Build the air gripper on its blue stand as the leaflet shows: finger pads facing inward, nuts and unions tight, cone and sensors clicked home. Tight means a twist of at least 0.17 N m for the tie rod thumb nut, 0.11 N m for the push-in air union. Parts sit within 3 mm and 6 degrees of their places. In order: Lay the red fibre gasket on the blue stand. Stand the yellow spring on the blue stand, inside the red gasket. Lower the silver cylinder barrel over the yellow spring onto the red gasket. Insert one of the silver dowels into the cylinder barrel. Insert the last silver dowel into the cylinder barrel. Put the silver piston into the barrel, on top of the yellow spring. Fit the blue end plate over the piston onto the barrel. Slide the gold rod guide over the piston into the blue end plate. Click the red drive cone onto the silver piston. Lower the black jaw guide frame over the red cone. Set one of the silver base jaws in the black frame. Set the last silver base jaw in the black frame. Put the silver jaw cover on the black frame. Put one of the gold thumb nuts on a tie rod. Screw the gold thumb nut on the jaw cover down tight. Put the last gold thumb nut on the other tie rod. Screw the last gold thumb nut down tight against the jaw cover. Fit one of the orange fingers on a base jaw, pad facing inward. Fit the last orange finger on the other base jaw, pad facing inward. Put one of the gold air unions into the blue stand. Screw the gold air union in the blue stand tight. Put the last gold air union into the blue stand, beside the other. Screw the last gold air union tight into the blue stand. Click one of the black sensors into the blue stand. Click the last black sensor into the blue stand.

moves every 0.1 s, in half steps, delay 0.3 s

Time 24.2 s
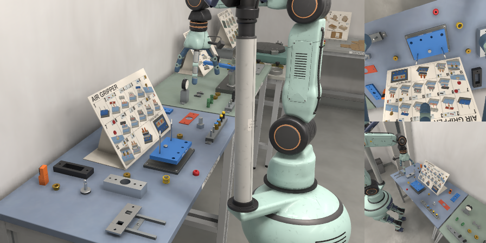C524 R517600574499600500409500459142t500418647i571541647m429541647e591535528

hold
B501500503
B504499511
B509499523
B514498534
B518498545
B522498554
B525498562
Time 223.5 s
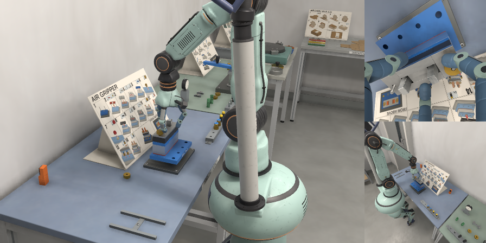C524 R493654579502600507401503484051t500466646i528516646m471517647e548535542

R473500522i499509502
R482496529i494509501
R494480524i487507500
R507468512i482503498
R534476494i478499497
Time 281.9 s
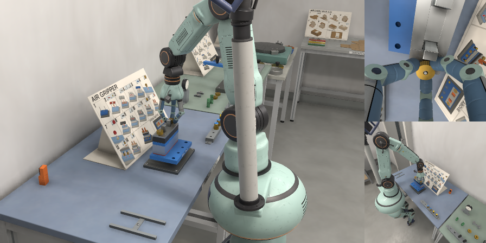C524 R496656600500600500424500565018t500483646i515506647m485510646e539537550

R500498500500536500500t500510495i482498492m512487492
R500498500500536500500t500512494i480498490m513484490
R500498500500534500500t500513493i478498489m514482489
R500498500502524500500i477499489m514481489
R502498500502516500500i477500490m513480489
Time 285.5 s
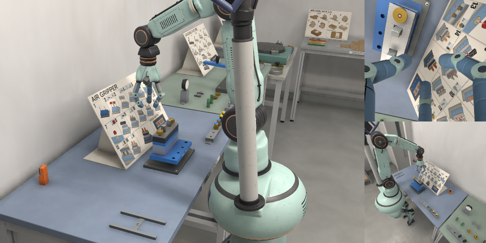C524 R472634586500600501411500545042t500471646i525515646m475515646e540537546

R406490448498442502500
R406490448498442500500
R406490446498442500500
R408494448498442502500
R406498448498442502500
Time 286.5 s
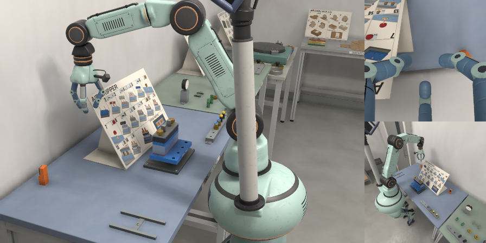C524 R422628557501600500419501441042t500471646i525515646m475515646e506550548

R423556457498450502500
R433572462498458502500
R444586470500466502500
R458596477500474502500
R471598484500482502500
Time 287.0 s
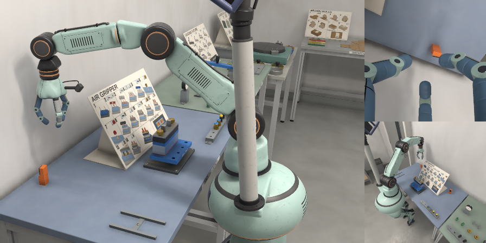C524 R398637544501600500458500409042t500471646i525515646m475515646e484569544

R484590493500490502500
R492576497
R498552500500498502500
R500530500
hold
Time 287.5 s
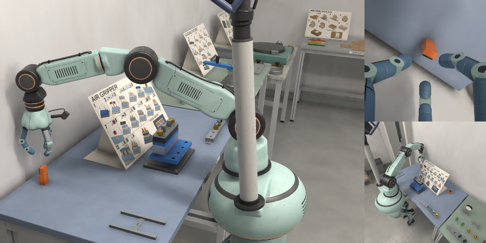C524 R388662538501600500480500402042t500471646i525515646m475515646e473586541

hold
R500500500
hold
R500502500
R502508498
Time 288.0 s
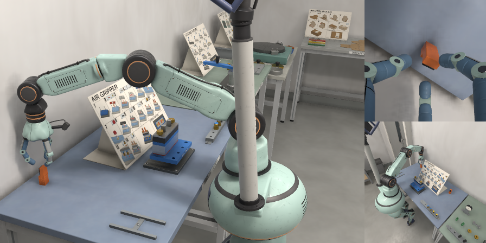C524 R387669538500600500481500402042t500471646i525515646m475515646e472588541

R504514494498500500500
R504522494
R502528498
R500528498
R500520500
R500510500
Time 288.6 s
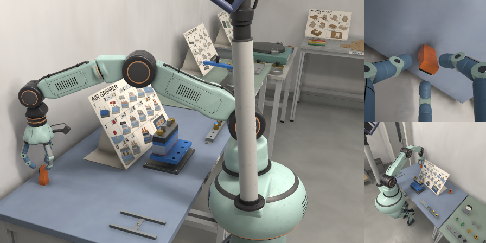C524 R388673537500600499481499402042t500471646i525515646m475515646e472588540

hold
hold
Rt500503500i496498500m504498500
hold
Rt500503500i496498500m504498500
Rt500503500i496498500m504498500
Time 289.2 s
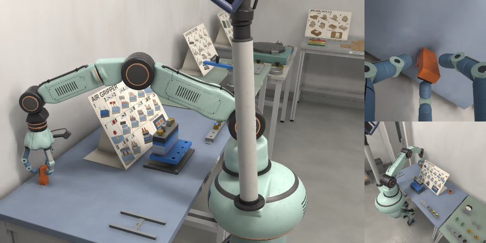C524 R388677537500600499481499402042t500471646i525515646m475515646e471590540

Rt500503500i496498500m504498500
Rt500503501i496498500m504498500
Rt500503501i496497500m504498500
Rt500504500i496497500m504498500
Rt500505500i496497500m504497500
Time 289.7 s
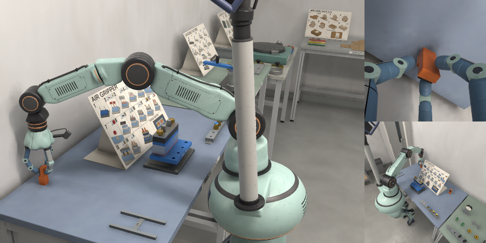C524 R388677537500600499481499402030t500476646i519512646m480512646e471590540

Rt500505500i499500500m504497500
Rt500505500i500501500m499500500
Rt500505500
Rt500502499i494497498m506497498
Rt500505497i488493494m511494495
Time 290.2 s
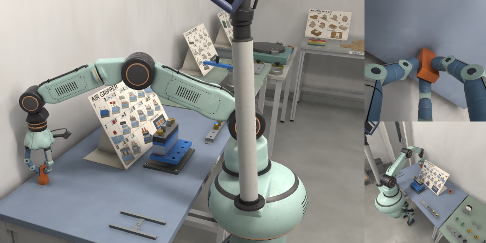C524 R388677537500600499481499402020t500483647i516509647m484509647e471590540

Rt500506496i487492493m513493494
Ri488494494
Rm512496495
hold
hold
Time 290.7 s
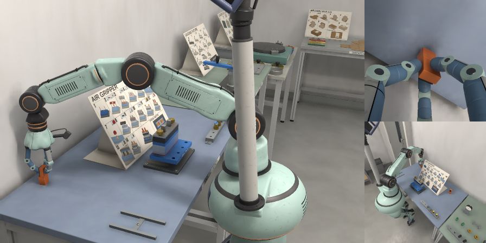C524 R388677537500600499481499402015t500486646i515507646m485507646e471590540

R500490500
R502480502
R510468505500506500500
R525458510500512498500
R550448523498524498500
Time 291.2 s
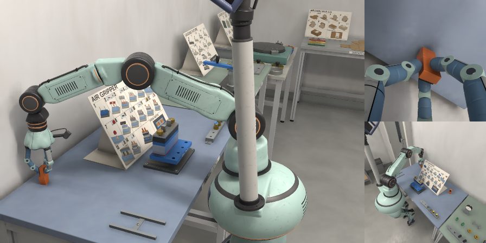C524 R388676537500600499481499402015t500486646i515507646m486507647e471590540

R572444533498536498500t500506497i487494493m514496493
R585444540498544498500t500508496i485493492m515495492
R591448540496546496500t500509496i484493492m517494491
R591454542496546496500
R593456544498546496500i483493491
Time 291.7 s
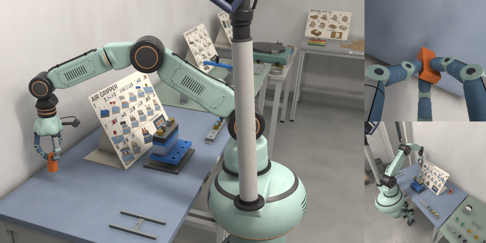C524 R398665541500600498464499407015t500486645i515507646m486507647e480575543

R595460544498546494500t500508496
R595460544496548494500
R595462544496548494500
R595462544498548494500
R595462544497548492500
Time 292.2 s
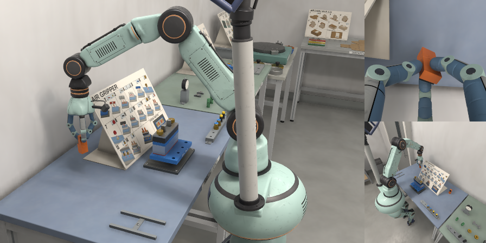C524 R423652553500600495428497431014t500487645i515507646m486508646e501554549

R595462542497548492500
R595462544497548492500
R595462544497548492500
R597464546497550492500
R595468544497548492500
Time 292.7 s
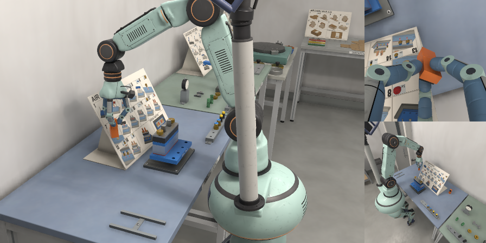C524 R449642564501600491405498469014t500487645i515507646m486508646e523542550

R595474546497548490500
R593482544497548490500
R579498537499540492500
R558514526500530494500
R531520516500516496500t501507497i482494491m517494491
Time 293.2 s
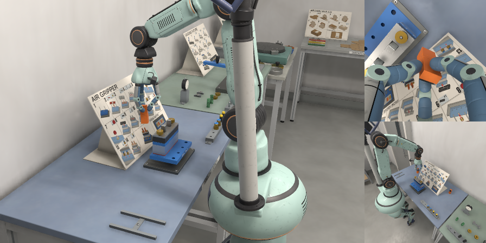C524 R475634576502599487401504514014t500487645i515507646m486508646e542536545

R511518507
R500512502502500498500
R500506500
hold
hold
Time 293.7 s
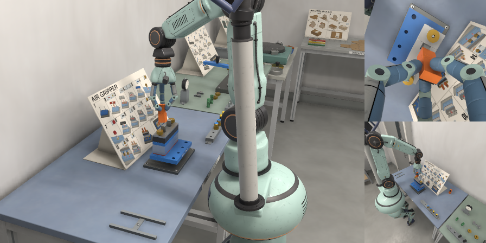C524 R488636582502599486407508536014t500487645i515507646m486508646e546535542

hold
R500502500500502500500
R502506500498504502500
R502510500498504502500
R502510500
